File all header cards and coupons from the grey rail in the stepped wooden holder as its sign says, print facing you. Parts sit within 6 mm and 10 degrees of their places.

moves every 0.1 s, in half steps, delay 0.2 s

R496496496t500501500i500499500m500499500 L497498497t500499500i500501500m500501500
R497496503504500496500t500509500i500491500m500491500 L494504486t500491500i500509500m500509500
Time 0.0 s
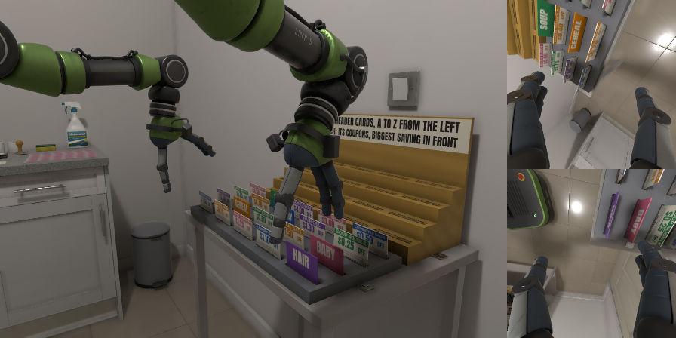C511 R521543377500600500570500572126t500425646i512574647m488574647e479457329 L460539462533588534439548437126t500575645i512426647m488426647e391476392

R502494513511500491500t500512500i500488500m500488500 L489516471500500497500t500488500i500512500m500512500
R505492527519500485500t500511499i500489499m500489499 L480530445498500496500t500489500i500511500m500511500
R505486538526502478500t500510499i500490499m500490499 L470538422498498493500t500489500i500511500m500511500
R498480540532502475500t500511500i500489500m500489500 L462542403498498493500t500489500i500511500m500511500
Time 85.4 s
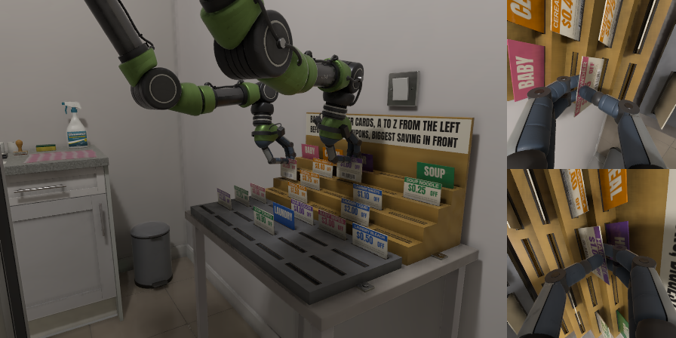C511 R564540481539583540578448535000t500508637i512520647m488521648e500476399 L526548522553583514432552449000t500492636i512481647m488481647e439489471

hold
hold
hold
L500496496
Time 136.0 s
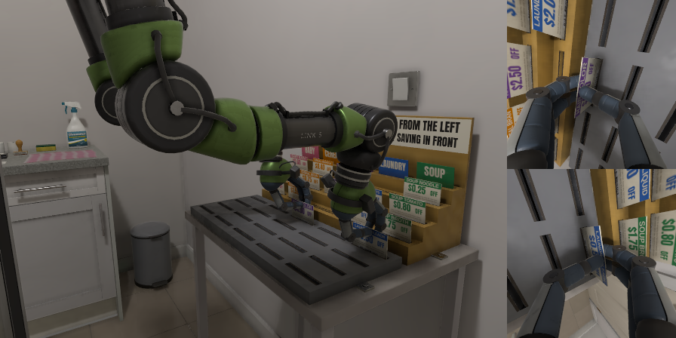C511 R556564414538583540578448535000t500508635i512519647m488519647e473499357 L529565460553584514431552449000t500492635i512481646m488481646e427497448

R525384556501500498500 L508456507
R535396579 L519462511
R546416599 L531470518
R552434612 L534478520
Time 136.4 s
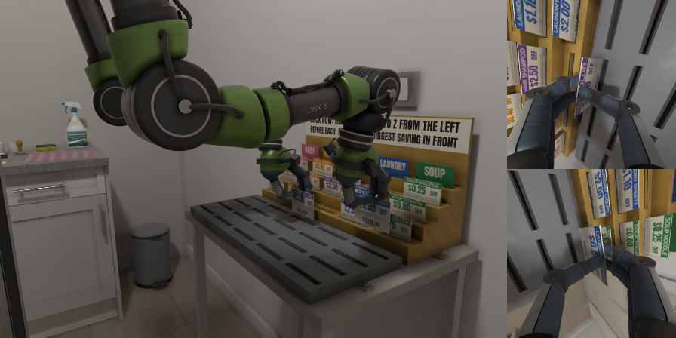C511 R559545419539583540578447535000t500507635i512519647m488519647e478498361 L530557461553584514431552449000t500492635i512481646m488481646e427497449

R557454620 L538482522
R558470622 L538488522
R555490619500500500500 L540490523
R551508611 L540496523
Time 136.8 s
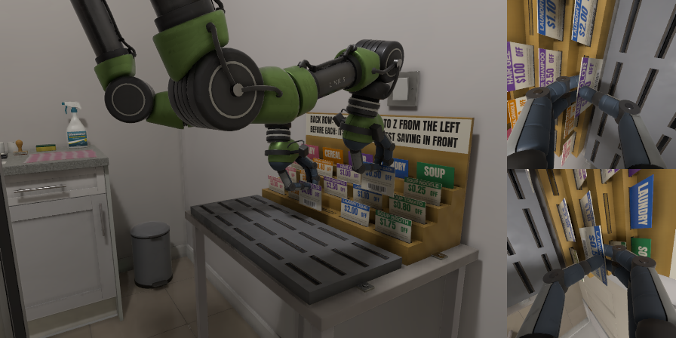C511 R568535438538583540578447535000t500507635i512519647m488519647e493491374 L536553464553584514431552449000t500492635i512481646m488481646e434495450

R537526582500500500500 L533506522
R522536550 L528516516
R508530521500500500500 L516514509
L505508503
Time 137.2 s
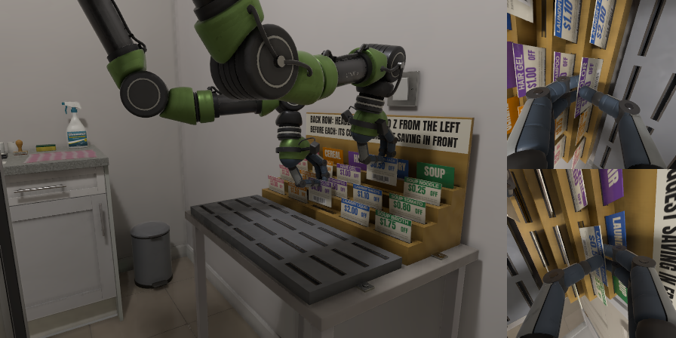C511 R576536455538583540578448535000t500507635i512519647m488519647e501483384 L542553468553584514431552449000t500492635i512481646m488481646e440493452

hold
hold
L498498499
hold
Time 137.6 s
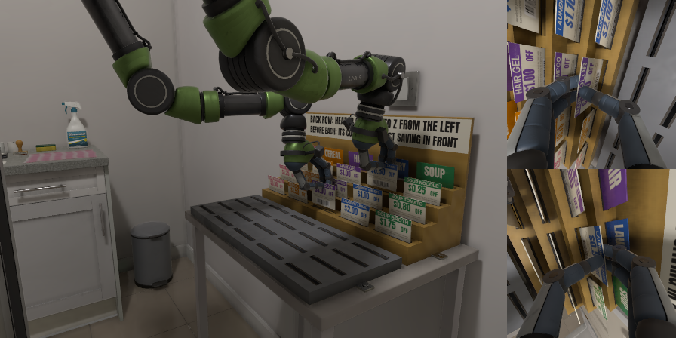C511 R578540457538584540578448535000t500507635i512519647m488519647e503481386 L544555469553584514431552449000t500492635i512481646m488481646e442492453

R500502500 L498500499
R500506500 L498504499
R498510499 L496510500
R498516499 L496516500
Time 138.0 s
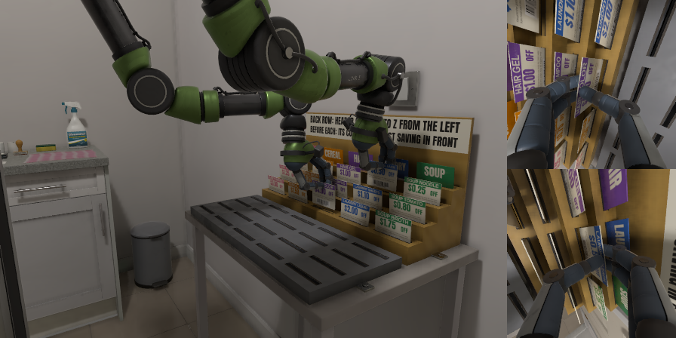C511 R578540457538584540578448535000t500507635i512519647m488519647e503481386 L544555469553584514431552449000t500492635i512481646m488481646e442492453

R497522498 L497522501
R498528499 L498528499
R498524499 L498524499
hold
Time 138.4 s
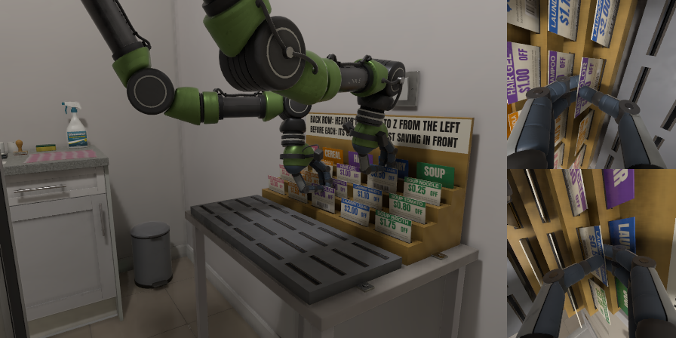C511 R578543457538584540578448535000t500507635i512519647m488519647e503481386 L544558469553584514431552449000t500492635i512481646m488481646e442492453

hold
hold
hold
hold
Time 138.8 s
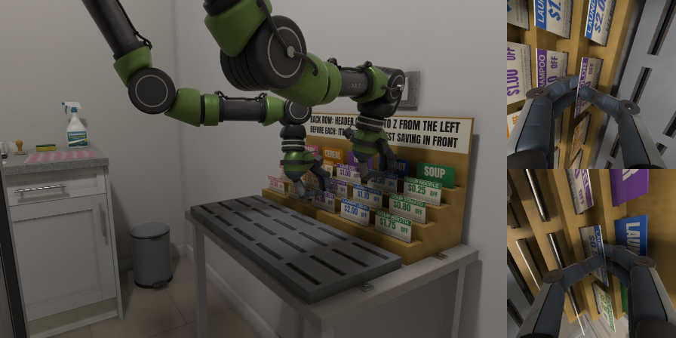C511 R578546458538583540578448535000t500508635i512519647m488519647e504481386 L544561469553584514431552449000t500492635i512481646m488481646e443492453

Lt500509506i500495500m500495500
Lt500510506i500496499m500496499
Lt500510506
Lt500511505i500496500m500496500
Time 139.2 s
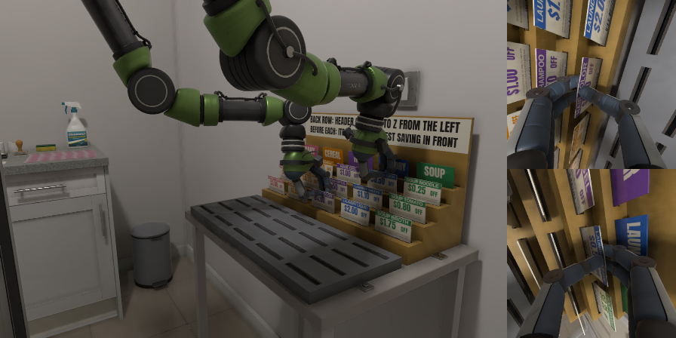C511 R578546457538583540578448535000t500508635i512519647m488519647e504481386 L544561469553584514431552449000t500497638i512479646m488479646e442492453

Lt500511505i500498501m500498501
Lt500509503
hold
Lt500502500
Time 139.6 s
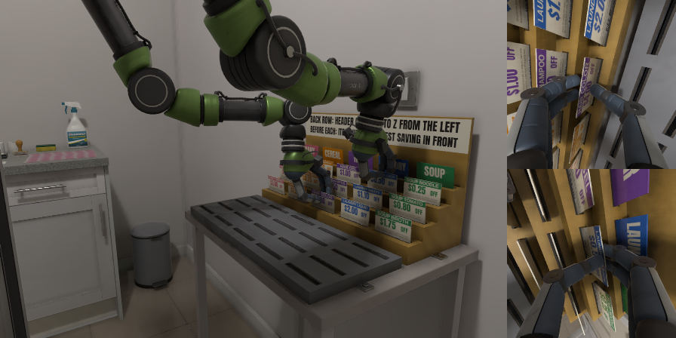C511 R578546457538583540578448535000t500508635i512519647m488519647e504481386 L544561469553584514431552449017t500510645i512475646m488475646e442492453

hold
hold
Rt500490506i500504500m500504500 Lt500499500
Ri500504499m500504499
Rt500490506
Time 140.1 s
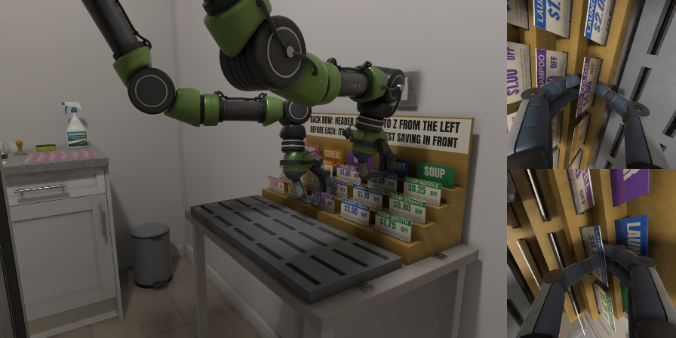C511 R578546457538583540578448535000t500507635i512519647m488519647e504481386 L544561469553584514431552449020t500513645i512475646m488476646e442492453

Rt500489505i500504500m500504500
Rt500489505
Rt500491503i500502501
Rt500496501
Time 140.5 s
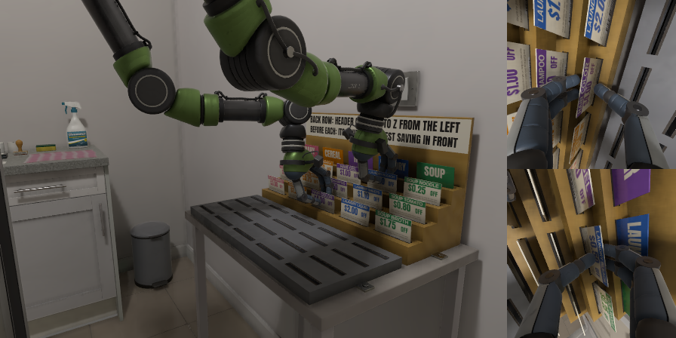C511 R578546457538584540578448535010t500495643i512523646m488523646e504481386 L544561469553584514431552449020t500512645i512475646m488476646e442492453

hold
hold
R498478499 L500478500
R497454498 L498456499
R491430495 L491432495
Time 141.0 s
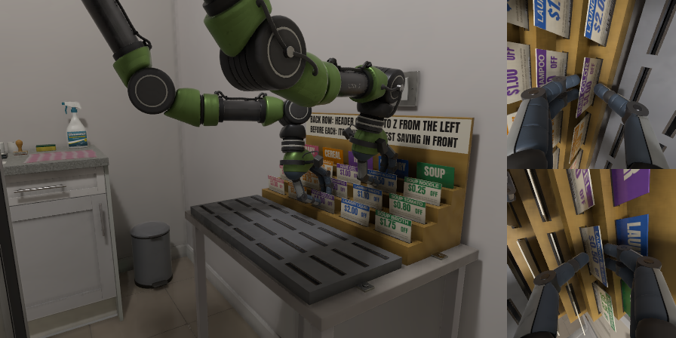C511 R578546457538584540578448535020t500488645i512525647m488524646e504481386 L544561469553584514431552449020t500512645i512475646m488476646e442492453

R481422489501500498500 L481422489501498498500
R454430475506502490500 L455428474506498490500
R432446462510504483500 L433444460511496481500
R440466464509504484500 L439466466510496483500
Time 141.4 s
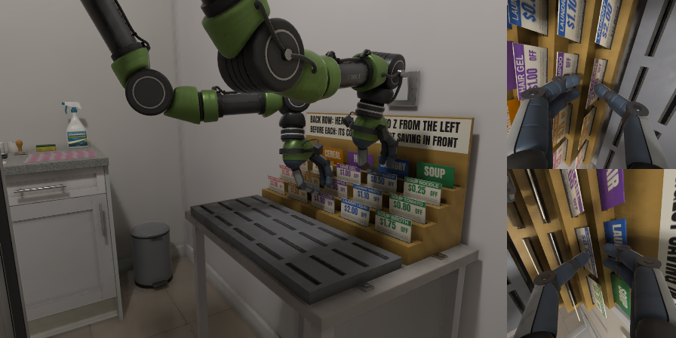C511 R576535457539583540578447535020t500488645i512525647m488524646e500484384 L543550468553583514432552449020t500512645i512475646m488476646e438494452

R462480478506502490500 L461482479
R486492492
hold
L503502502
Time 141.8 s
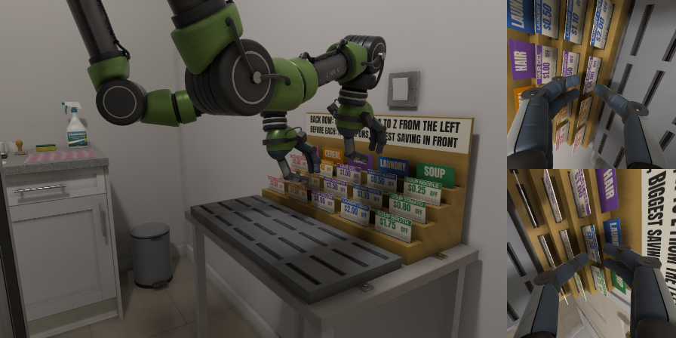C511 R568529451546578543574440531020t500488645i512525647m488524646e491491377 L534544463560578520438561451020t500512645i512475646m488476646e426498448

hold
hold
hold
R492496498 L493496496
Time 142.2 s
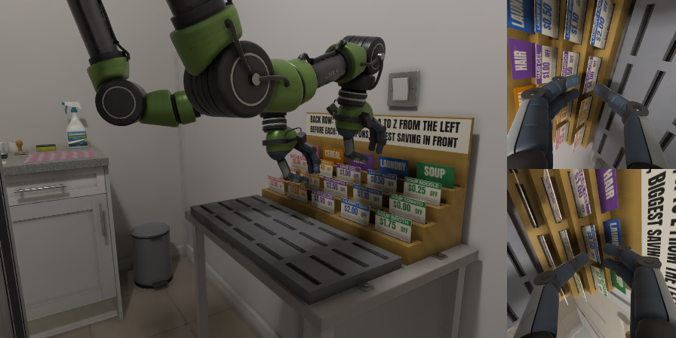C511 R569530452546578543574440531020t500488645i512525647m488524646e491491377 L535545464560578519437560450020t500512645i512475646m488476646e427498448

hold
hold
hold
R477504484t500489500i500498500m500498500 L478496510t500511500i500502500m500502500
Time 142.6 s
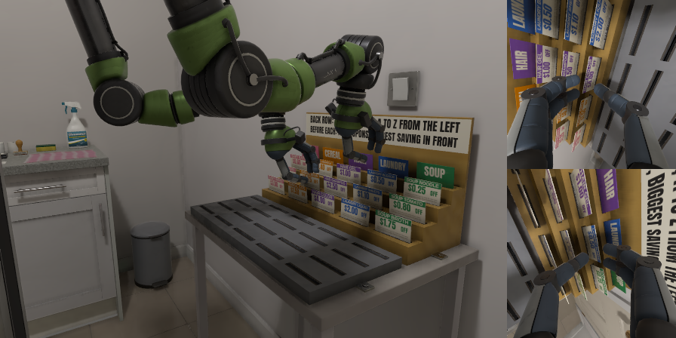C511 R568529452546578543573440531020t500488645i512525647m488524646e491491377 L534544463560578520438560451020t500512645i512475646m488476646e426498448

R453510465t500480500i500506500m500507500 L454492519t500520500i500494500m500494500
R426518445t500474500i500515500m500515500 L426488531t500526500i500485500m500485500
R410520433t500478500i500518500m500518500 L411486536t500522500i500482500m500482500
R399524424 L403484543
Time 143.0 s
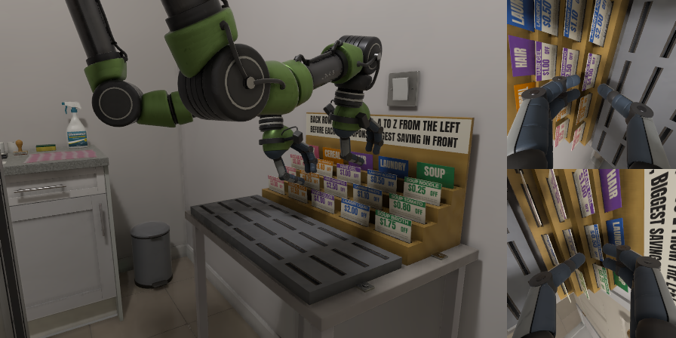C511 R564530449546578543574440531037t500474646i512527647m488527646e485494373 L530544465560578519437560451036t500526646i512473646m488473646e421499448

R395526422 L399484545
R397528423 L400486548
R402526426 L404486545
R412524432 L414486540
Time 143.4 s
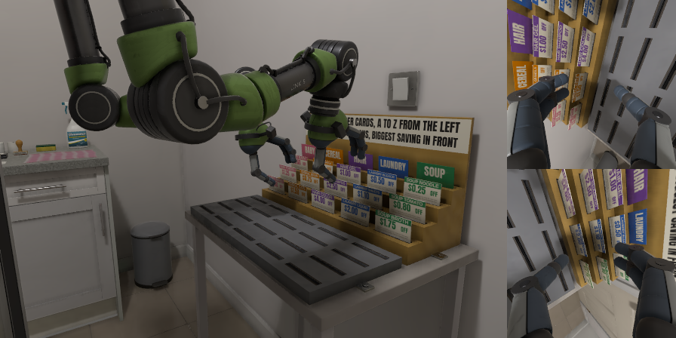C511 R547535436546578543573439531069t500456646i512543647m488542646e470500359 L514541473560578519438560451068t500543646i512458646m488458646e408500446

R425518442 L426488531
R451512462 L451492520
hold
R491502495
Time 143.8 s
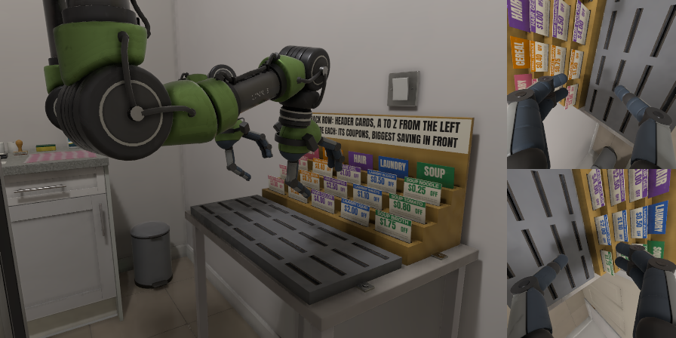C511 R534538426546578543573439531069t500456646i512543647m488542646e459501350 L501539479560578519438560451069t500543646i512457646m488458646e400501444

hold
hold
hold
hold
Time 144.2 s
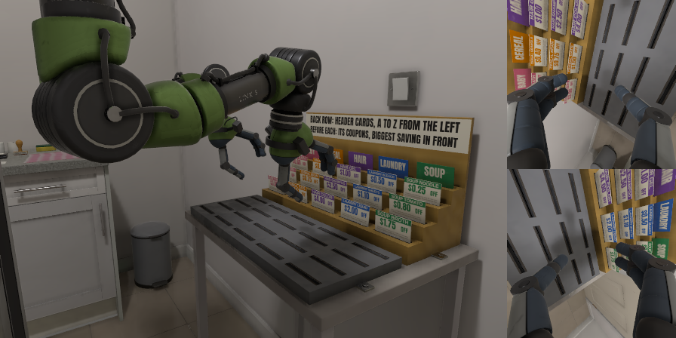C511 R531539424546578543574440531070t500456646i512543647m488542646e456500347 L498539480560578519437560451069t500543646i512457646m488458646e398500443

hold
R501500498 L500500500
hold
hold
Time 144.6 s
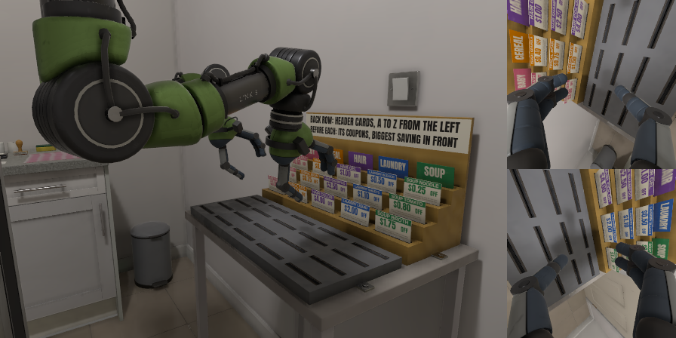C511 R531539424546578543574440531070t500456646i512543647m488542646e456500347 L498539480560578519438560451069t500543646i512457646m488458646e398500443

hold
hold
hold
hold
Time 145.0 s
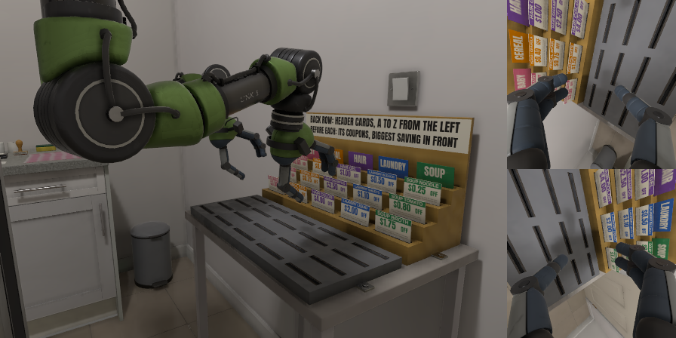C511 R531539424546578543574440531070t500456646i512543647m488542646e457500347 L498539480560578519437560451069t500543646i512457646m488458646e399500443

hold
hold
hold
hold
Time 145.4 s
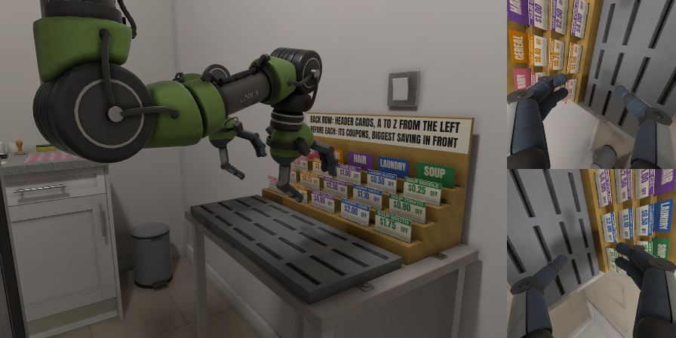C511 R531539424546578543574440531070t500456646i512543647m488542646e457500347 L498539480560578519438560451069t500543646i512457646m488458646e399500443

hold
hold
hold
hold
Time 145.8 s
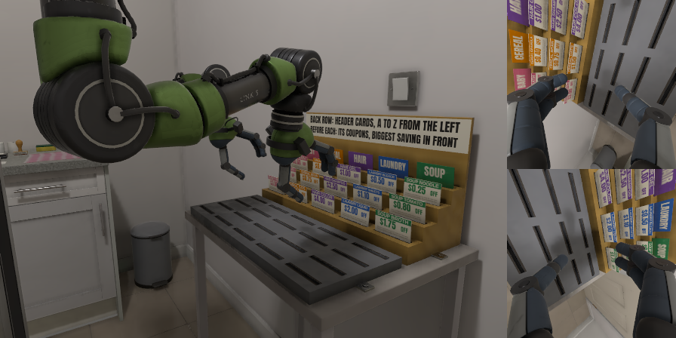C511 R531539424546578543574440531070t500456646i512543647m488542646e457500347 L498539480560578519437560451069t500543646i512457646m488458646e399500443

done
